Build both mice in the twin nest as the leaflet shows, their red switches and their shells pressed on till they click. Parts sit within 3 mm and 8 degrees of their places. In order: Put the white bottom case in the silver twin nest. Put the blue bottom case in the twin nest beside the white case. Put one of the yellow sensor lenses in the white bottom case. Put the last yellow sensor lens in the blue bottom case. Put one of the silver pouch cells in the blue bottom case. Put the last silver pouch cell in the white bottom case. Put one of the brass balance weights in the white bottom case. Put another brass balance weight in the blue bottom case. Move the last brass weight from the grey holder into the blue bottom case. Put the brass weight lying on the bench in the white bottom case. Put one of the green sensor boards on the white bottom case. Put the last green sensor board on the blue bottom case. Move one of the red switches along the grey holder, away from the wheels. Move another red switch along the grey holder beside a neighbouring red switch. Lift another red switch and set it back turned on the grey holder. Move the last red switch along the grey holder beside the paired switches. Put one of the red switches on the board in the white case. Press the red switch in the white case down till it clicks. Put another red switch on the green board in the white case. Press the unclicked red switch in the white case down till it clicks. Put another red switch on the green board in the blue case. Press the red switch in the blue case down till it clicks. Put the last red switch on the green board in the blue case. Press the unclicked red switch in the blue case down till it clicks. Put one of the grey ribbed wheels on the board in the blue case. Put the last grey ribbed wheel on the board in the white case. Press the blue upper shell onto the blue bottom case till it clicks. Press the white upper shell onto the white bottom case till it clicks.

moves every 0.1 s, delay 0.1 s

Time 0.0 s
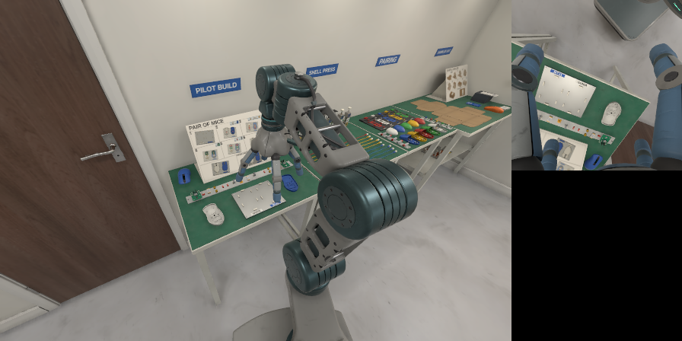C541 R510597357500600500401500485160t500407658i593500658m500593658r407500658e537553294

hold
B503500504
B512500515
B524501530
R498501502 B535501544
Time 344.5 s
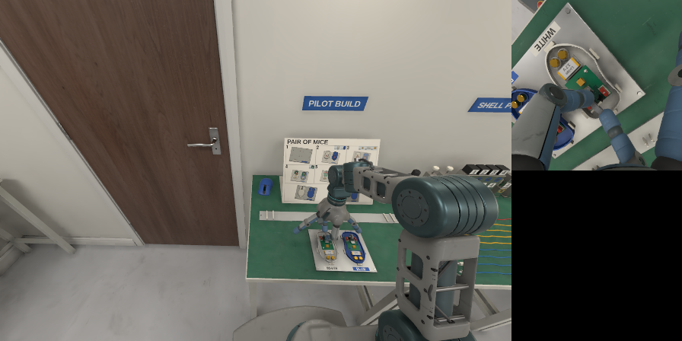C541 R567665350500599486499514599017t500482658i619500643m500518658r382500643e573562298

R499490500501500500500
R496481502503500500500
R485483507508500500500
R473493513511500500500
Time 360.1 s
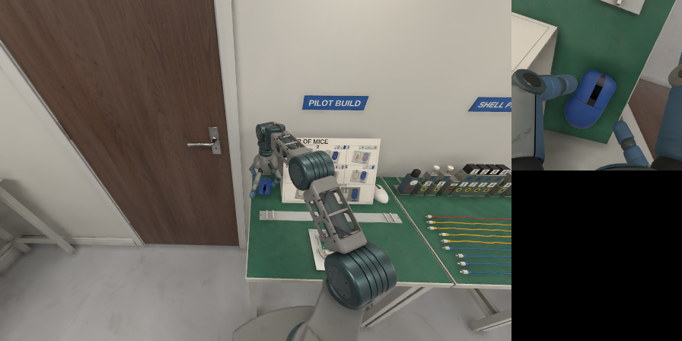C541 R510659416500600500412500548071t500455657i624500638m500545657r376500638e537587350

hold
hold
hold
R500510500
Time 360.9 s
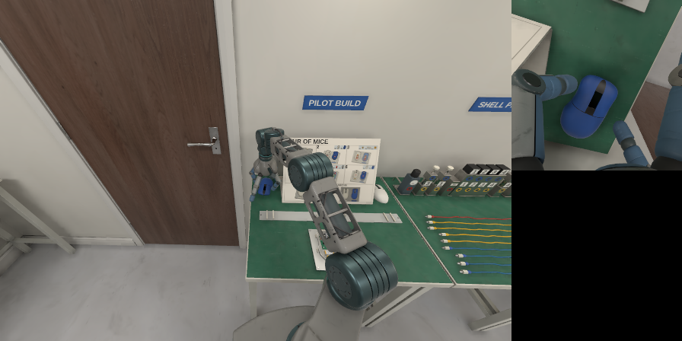C541 R510666416500600499412500548071t500455657i624500638m500545657r376500638e536589350

R500514500
R500507500
hold
hold
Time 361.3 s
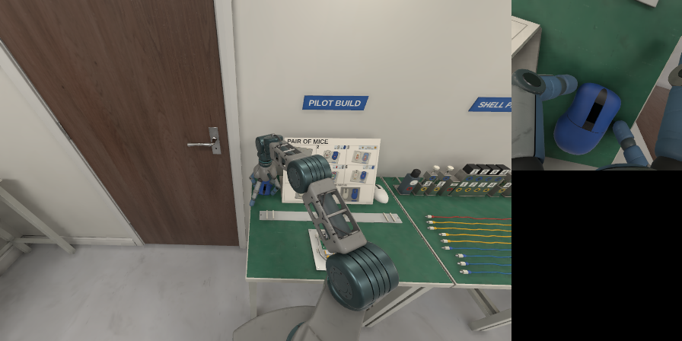C541 R510672416500600500412500548071t500455657i624500638m500545657r376500638e536591351

hold
Rt500505500m500495500
hold
Rt500505500m500495500
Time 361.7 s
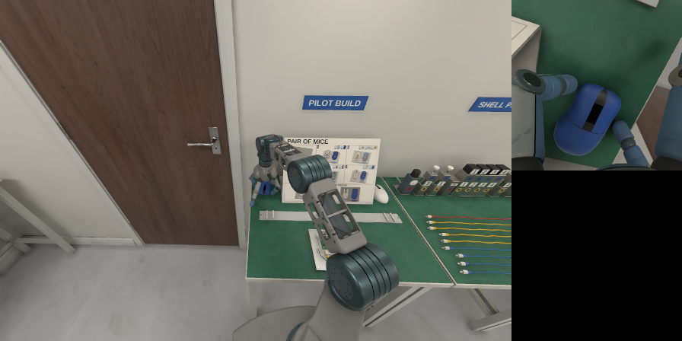C541 R510672415500600500412500548069t500456657i624500638m500544657r376500638e536591351

Rt500505500m500495500
Rt500505500m500495500
Rt500505500m500495500
Rt500501499m500497499
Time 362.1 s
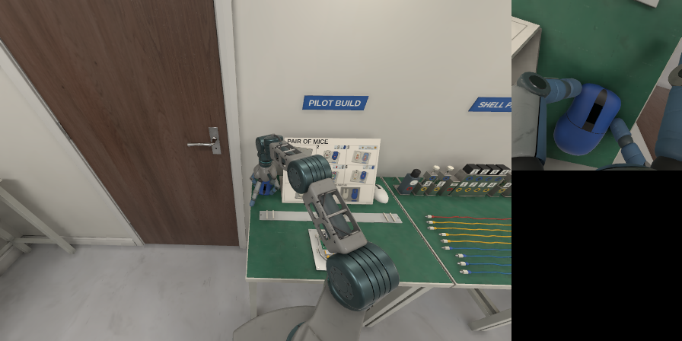C541 R510672415500600500412500548058t500462657i624500638m500539658r376500638e536591351

Ri498500502r502500501
R500500500500499500500i497500503r503500502
Rt500502500m500497499r504500503
Ri498500502r504500503
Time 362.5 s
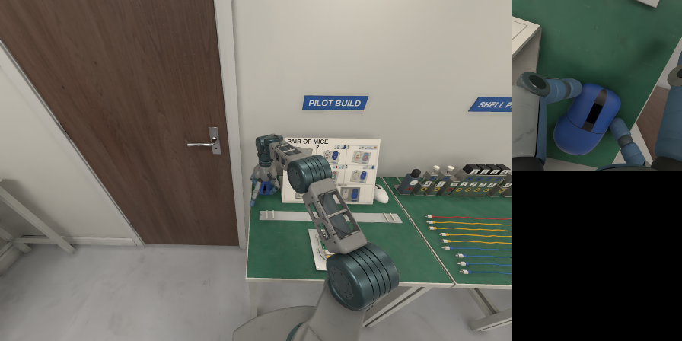C541 R510672415500600500412500548057t500462657i623500640m500538657r378500640e536591351

hold
hold
hold
hold
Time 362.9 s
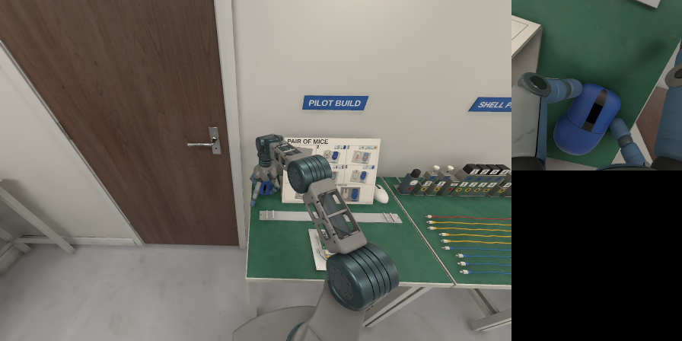C541 R510672416500600500412500548056t500462657i621500641m500538657r382500642e536591351

R499500496
R498500492
R497499487
R496499484
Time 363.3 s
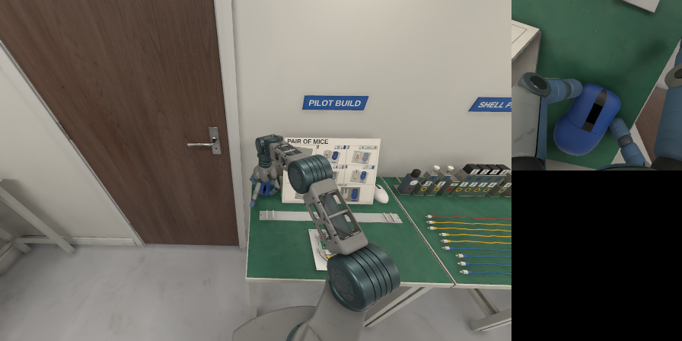C541 R509672414500600500412500548056t500462657i621500641m500538657r382500642e537590350

R496500481
R495500481
R495500481
R495500481e503495486
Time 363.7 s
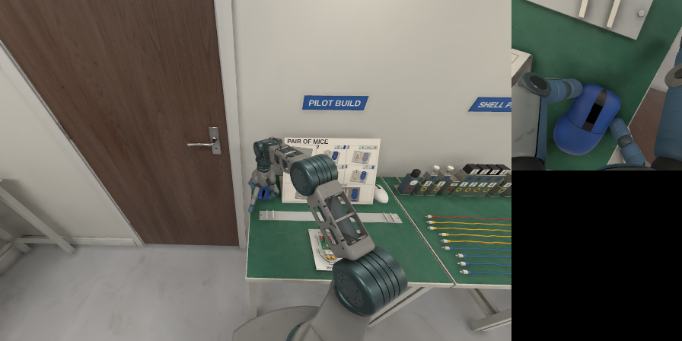C541 R508672406500600500412500548056t500462657i621500641m500538657r382500642e537586344

R496500482
R497500485
R498500491
R499500497
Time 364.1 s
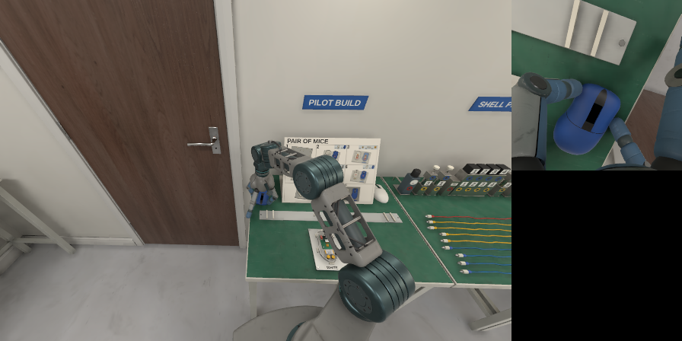C541 R506672399500600500412500548056t500462657i621500641m500538657r382500642e538583339

hold
hold
hold
hold
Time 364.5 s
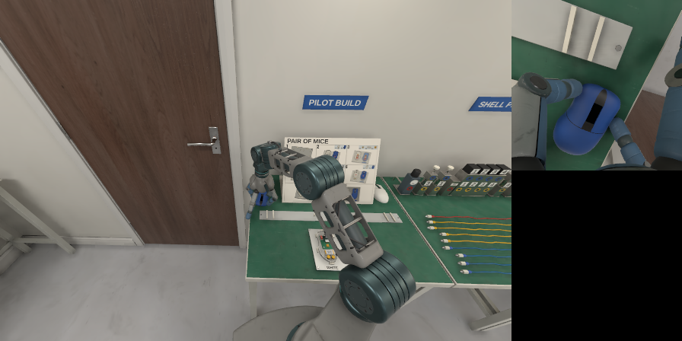C541 R506672398500600500412500548056t500462657i621500641m500538657r382500642e538583339

hold
Rt500501500m500499500
Rt500499500m500501500
Rt500497500m500503500
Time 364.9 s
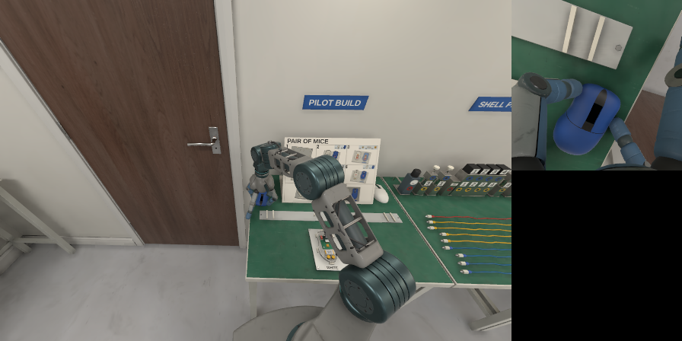C541 R506672398500600500412500548056t500462657i621500641m500538657r382500642e538583339

Rt500495500m500505500
Rt500491500i501500499m500509500r498500498
Ri502500498r496500497
Rt500495500i503500497
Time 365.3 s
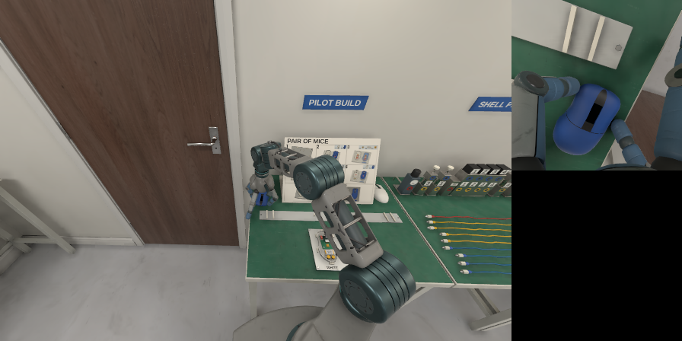C541 R506672398500600500412500548067t500457658i621500641m500543657r382500642e538583339

hold
Rm500501500r498500498
Ri501500499
Rr498500499
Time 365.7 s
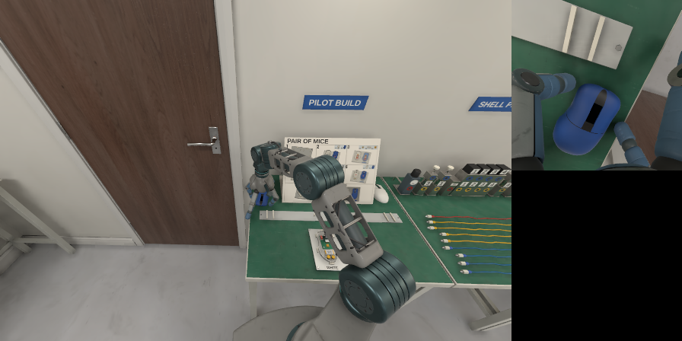C541 R506672398500600500412500548076t500452658i623500639m500548657r378500639e538583339

hold
hold
R502499507500492500500
R504498514500484500500
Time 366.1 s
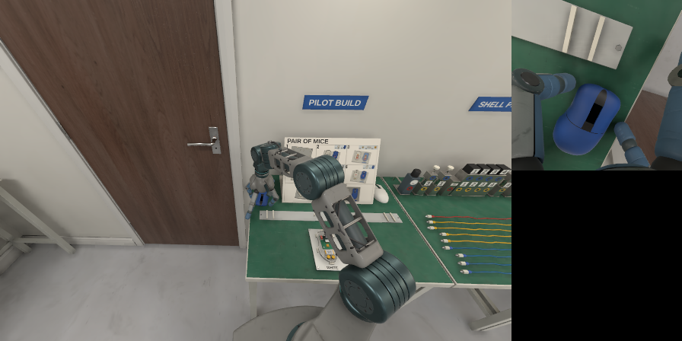C541 R506672398500600500412500548076t500452658i624500639m500548657r376500638e538583339

R505498518500481500500
R504499517500481500500
R502502511500487500500
R501505504500494500500
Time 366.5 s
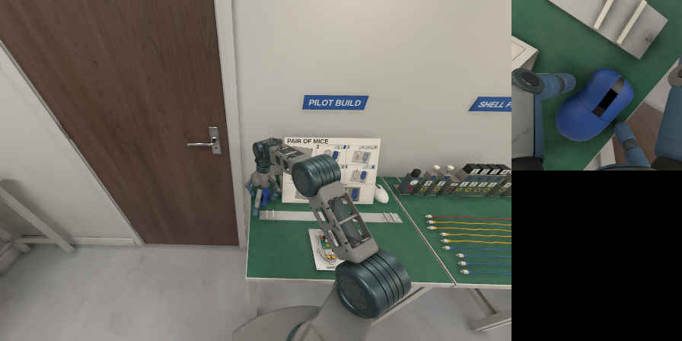C541 R507671405500600500403500524076t500452658i624500638m500548657r376500638e538585343

R501504501
R500501500
hold
hold
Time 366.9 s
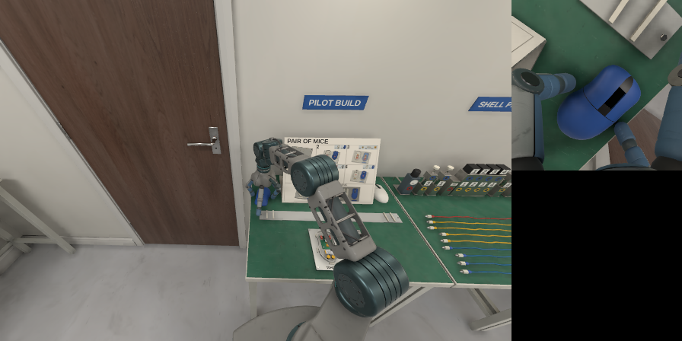C541 R508672406500600500402500518076t500452657i624500638m500548657r376500638e538586344

hold
hold
Rt500505500m500495500
hold
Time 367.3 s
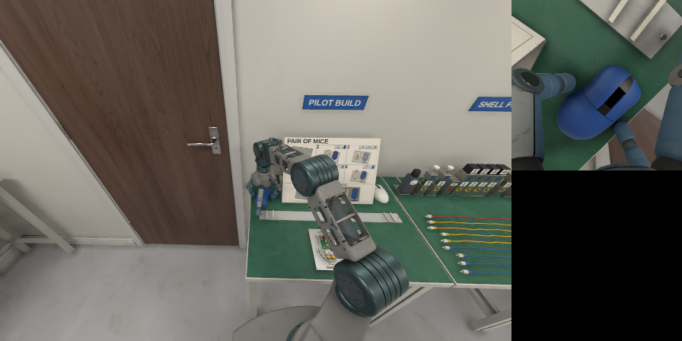C541 R508672406500600500402500518076t500452657i624500638m500548657r376500638e538586344

Rt500505500
Rt500505500m500495500
Rt500505500m500495500
Rt500505500m500495500
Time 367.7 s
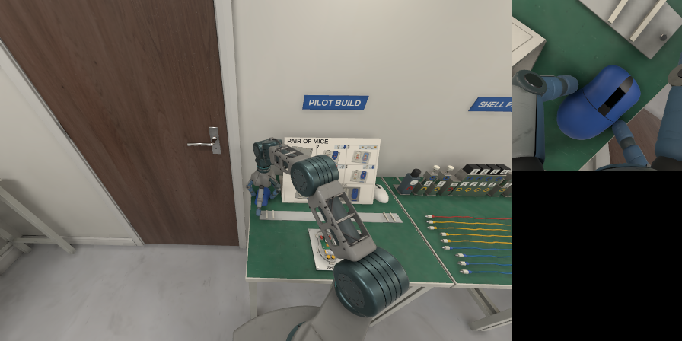C541 R508672406500600500402500518067t500457658i624500638m500543657r376500638e537586344

Rt500505500m500495500
Rt500506500m500495500
Rt500502500m500499500
Rt500504498i498500501m500495498r502500502
Ri496500503r504500504
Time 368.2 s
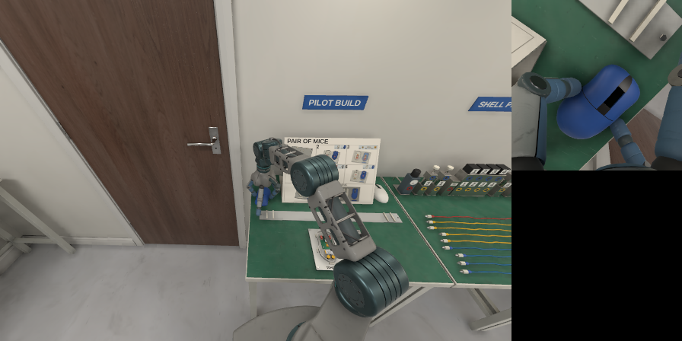C541 R508672406500600500402500518059t500460658i624500639m500539658r376500638e537586344

Rt500505499i495500505m500494499r505500505
Ri494500505
Ri494500505r503500503
hold
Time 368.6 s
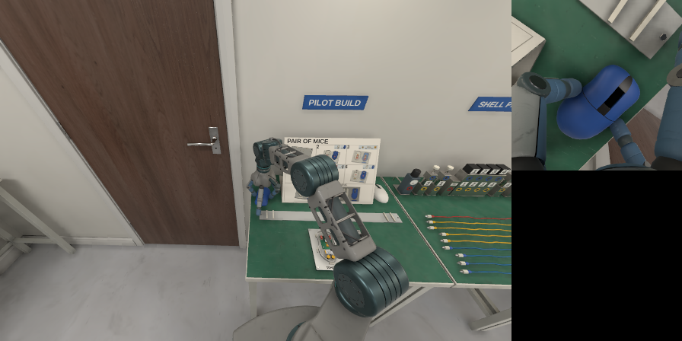C541 R507672406500600500402500518058t500461658i618500644m500538658r381500642e537586344

R500500500i496500503
R500498500
R500495500
R500491500i498500501m500494498r501500501
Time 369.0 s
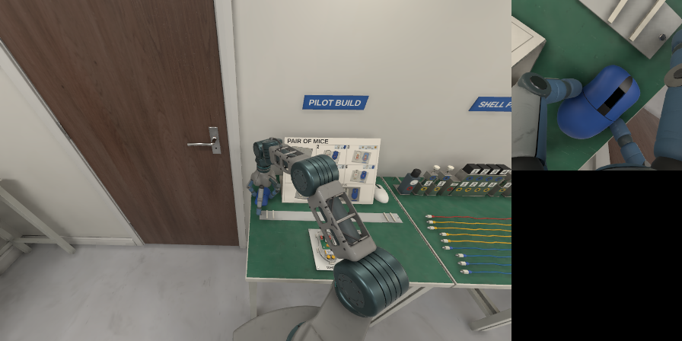C541 R508672406500600500402500518057t500462658i614500647m500538658r382500644e538586344

R500491500
hold
hold
hold
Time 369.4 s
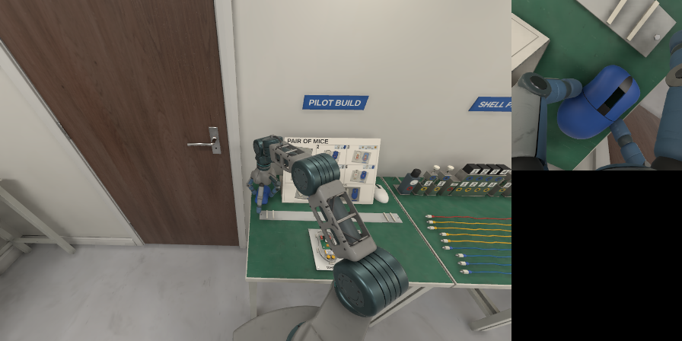C541 R508669406500600500402500518057t500462658i612500648m500538658r383500644e538585344

R500487500
R500474500
R500465498
R501464494e504487491
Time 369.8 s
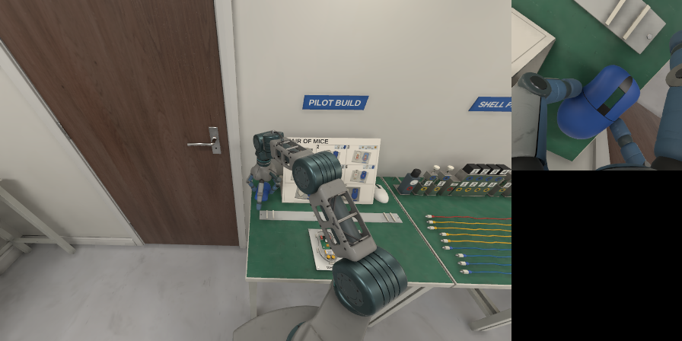C541 R507664406500600500402500518057t500462658i612500648m500538658r383500644e538583343

R502464486e507486485
R503468476500501500500
R505479462500502500500
R509490451500506500500
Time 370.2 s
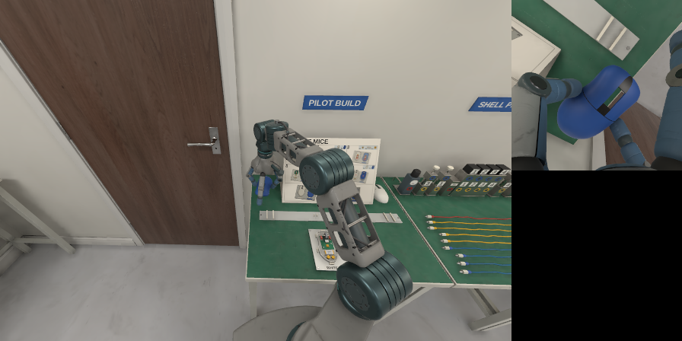C541 R508648398500600500402500519057t500462658i612500648m500538658r383500644e541576336

R520496449499518500500
R531499454499530500500
R541500464499541500500
R547500471499548500500
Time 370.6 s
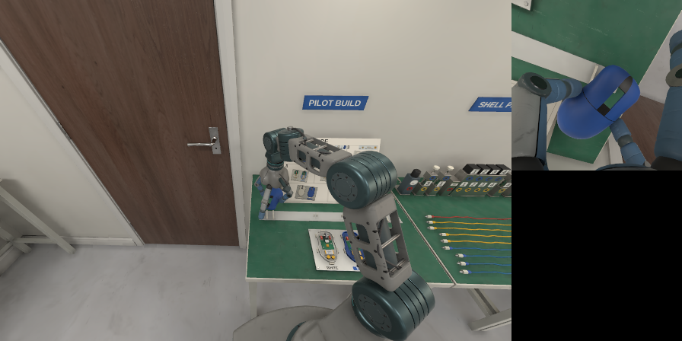C541 R518646378500600501413500549057t500462658i612500648m500538658r383500644e550566318

R549500475499551501500e528491469
R549500476499551501500e526493470
R550500475499551500500e523493470
R549500476499551500500
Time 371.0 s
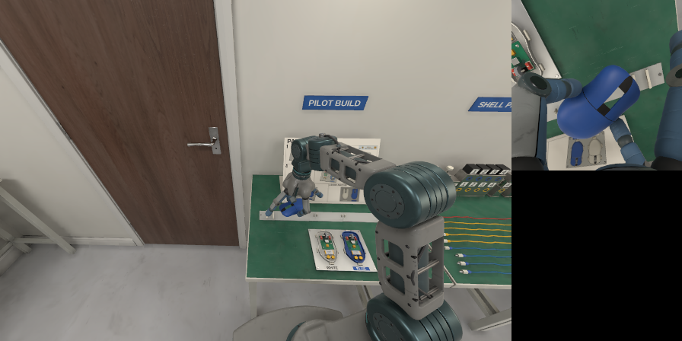C541 R539646367500600501471499596057t500462658i612500648m500538658r383500644e562561304

R549500477499552500500
R550500477499552500500
R549500477500551500500
R549500476500551500500
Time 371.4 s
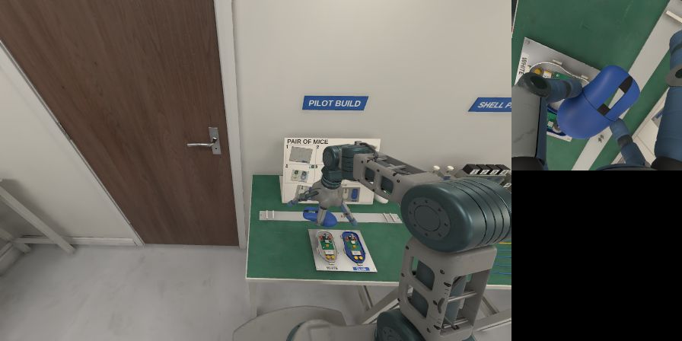C541 R560647357500600500546500589057t500462658i612500648m500538658r383500644e571558291

R549500476499551500500
R548501477499550500500
R543506479500545500500e509503483
R536512483500538499500
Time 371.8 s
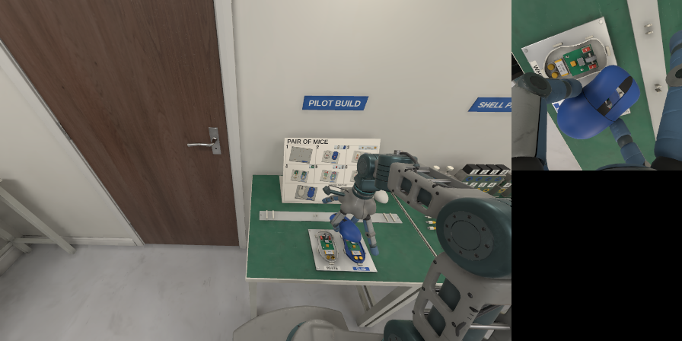C541 R581647347500600500594500534057t500462658i612500648m500538658r383500644e577556280

R525518487500526499500
R515522493500516500500
R508525496500509500500
R503526498
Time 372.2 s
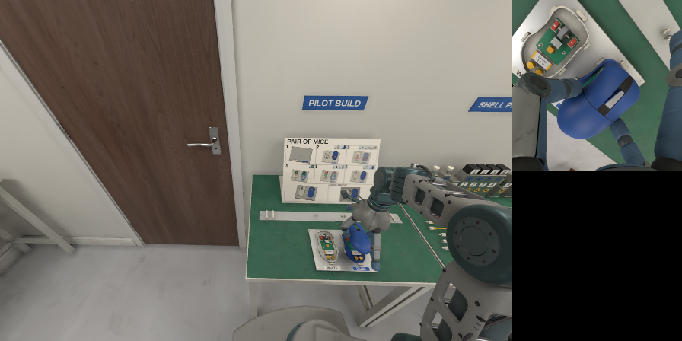C541 R591655342500600500600500499057t500462658i612500648m500538658r383500644e580557278

R501525500
R500520501500500500500
R500511500
hold
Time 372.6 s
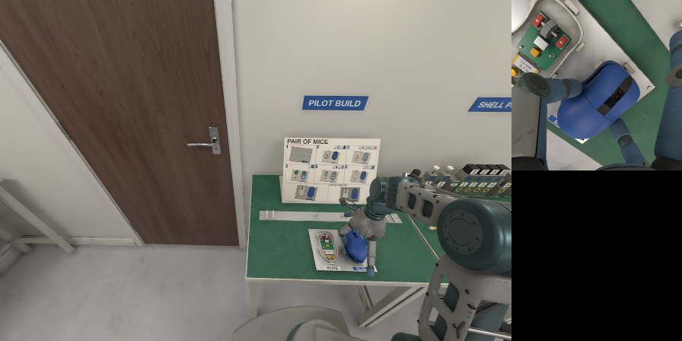C541 R591665342500600500600500497057t500462658i612500648m500538658r383500644e581560282

R500500500
hold
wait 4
R499501500
R499502500
